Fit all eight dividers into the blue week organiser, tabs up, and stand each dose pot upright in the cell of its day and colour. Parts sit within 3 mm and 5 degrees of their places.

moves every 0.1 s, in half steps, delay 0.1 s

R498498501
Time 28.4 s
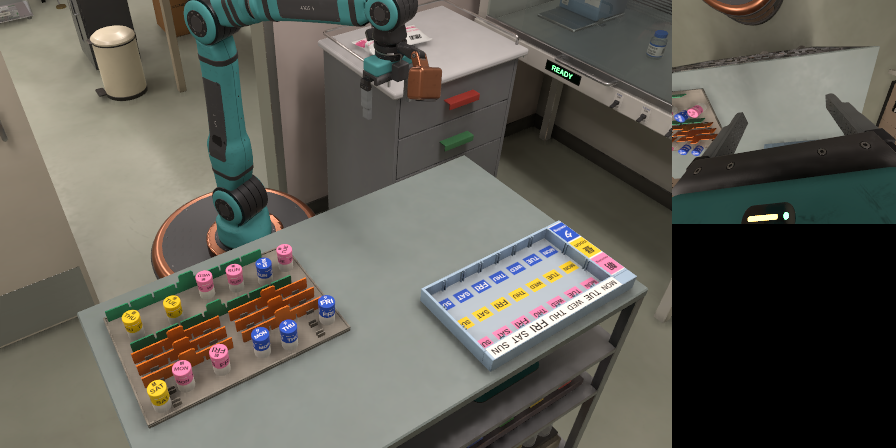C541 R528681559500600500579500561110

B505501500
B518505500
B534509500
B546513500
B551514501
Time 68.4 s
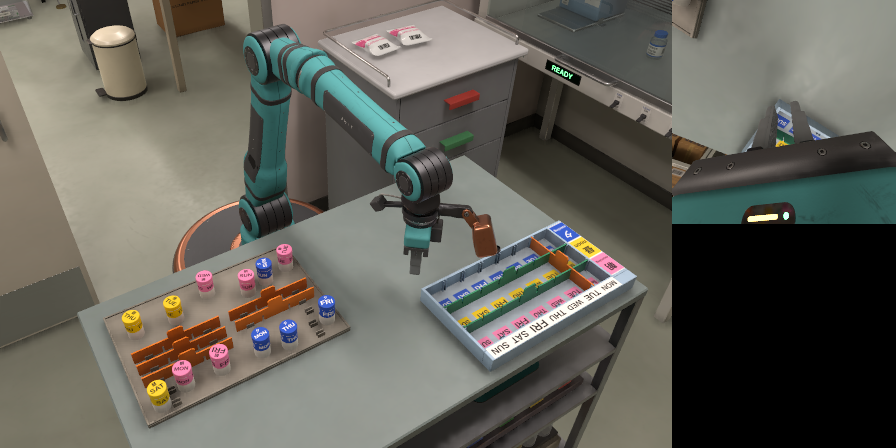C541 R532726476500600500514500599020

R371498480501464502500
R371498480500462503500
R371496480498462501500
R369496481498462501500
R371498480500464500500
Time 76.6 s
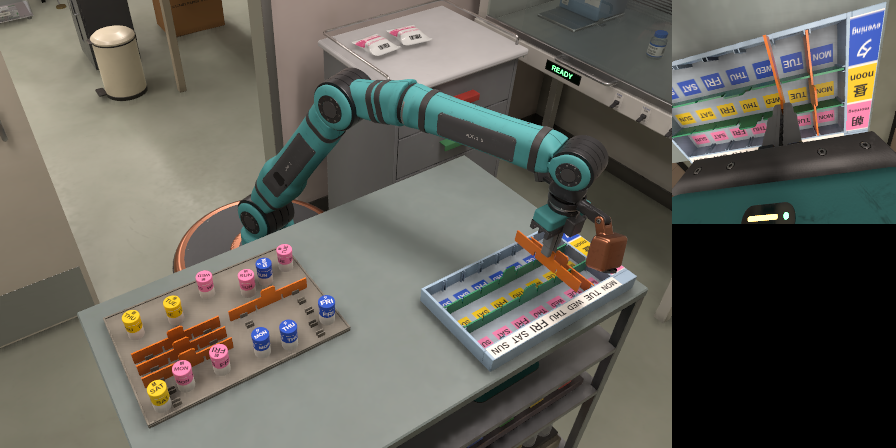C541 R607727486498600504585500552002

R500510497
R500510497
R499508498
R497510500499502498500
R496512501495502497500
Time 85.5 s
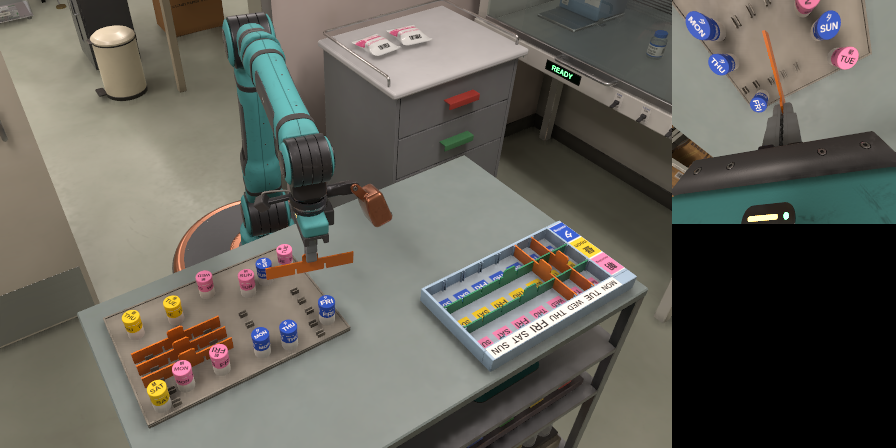C541 R487714473498600500477500597002

R630502509500542500500
R630502509500544500500
R630502509499544498500
R630502509499542498500
R630502509500542500500
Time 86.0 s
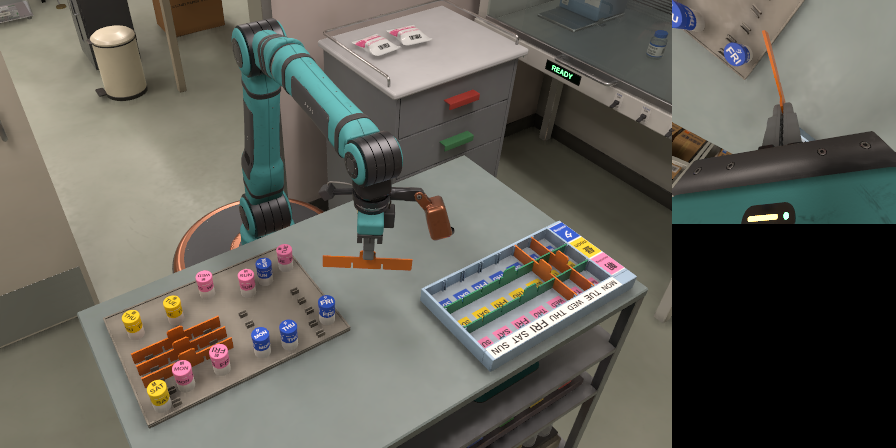C541 R516714474498600500510500600002

R630502509500542500500
R630502509500542500500
R628500510500542500500
R628500510500542500500
R627500509500542500500
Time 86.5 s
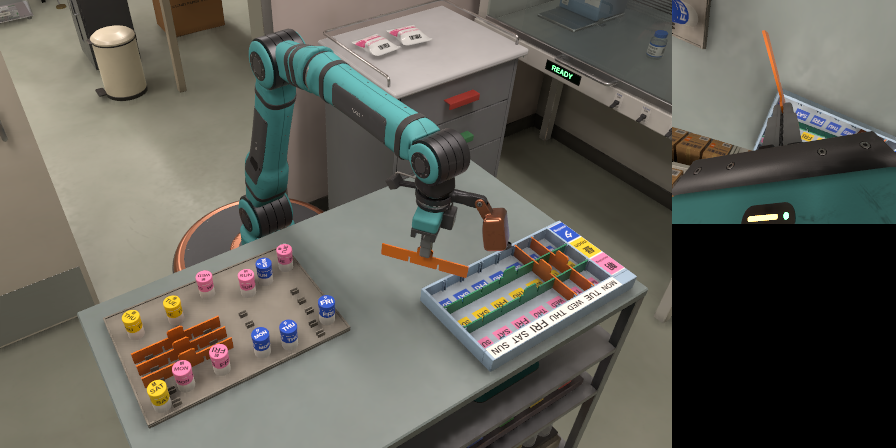C541 R544715476497600501541500591002

R628502508500542500500
R628502508500542500500
R628502510501542502500
R628500510500542500500
R627502509500542500500
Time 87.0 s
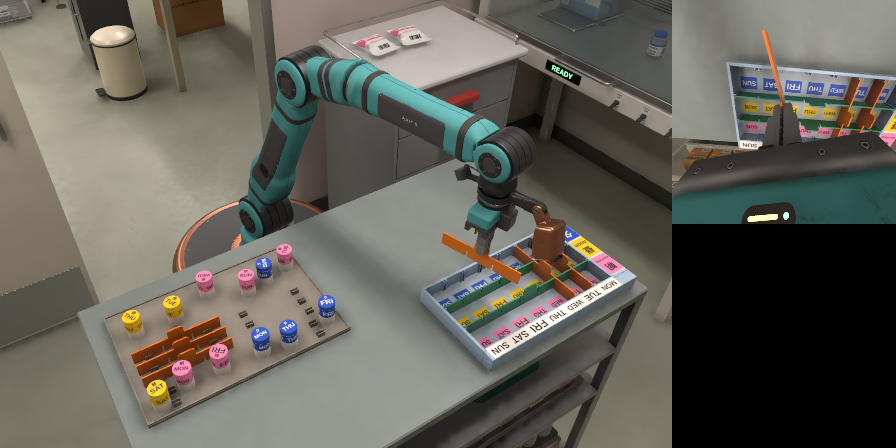C541 R573716478497600502568500573002

R621516508500540500500
R610532508502536499500
R575548507502526499500
R537552503
R507538502
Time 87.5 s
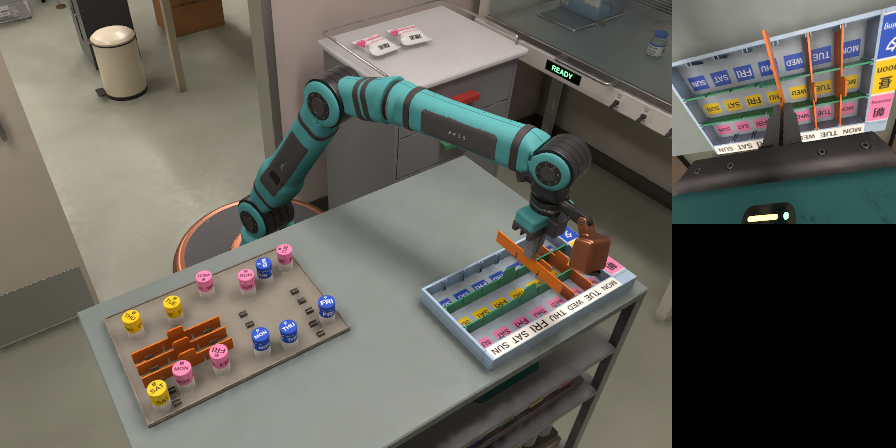C541 R597722479497600504585500552002

hold
R497502500500500500500
hold
hold
hold
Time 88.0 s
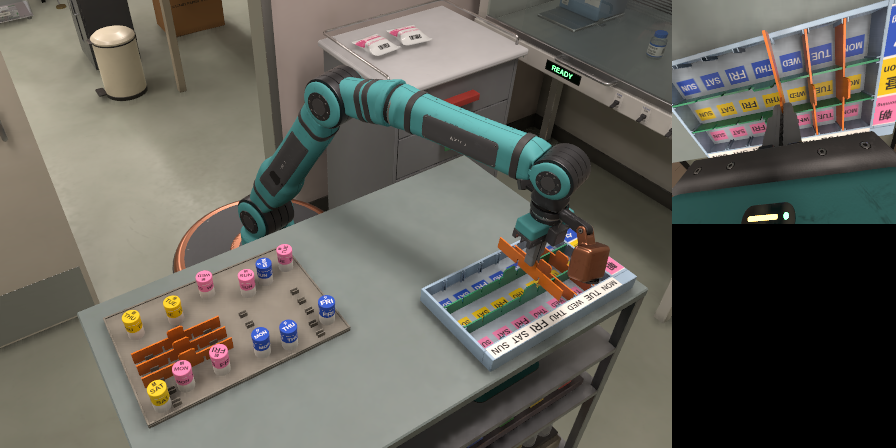C541 R597726479497600504586500552002

hold
R496496501
R494496500
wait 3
R499504498
R500508497
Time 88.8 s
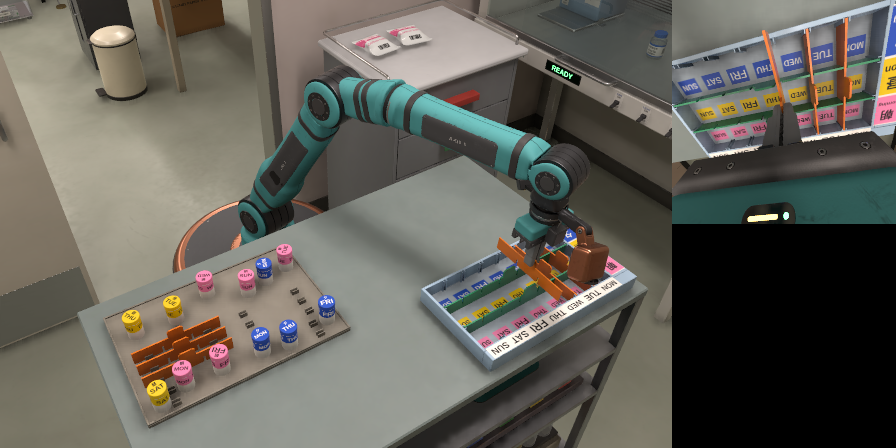C541 R597726479497600504585500552002

R502512496
R502510496
R500510497
R500510497
R497510500499500498500
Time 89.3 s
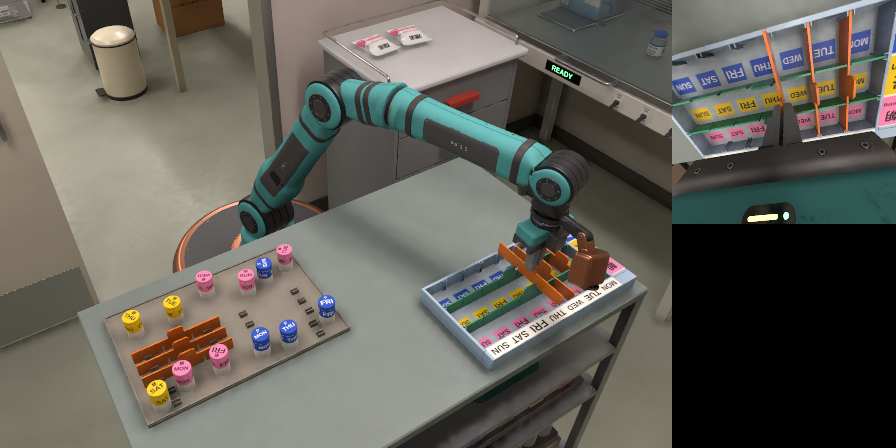C541 R597729478497600504585500552002

R497510503495500497500
R495514504493500495500
R495520504493500495500
R497526503
R498526501
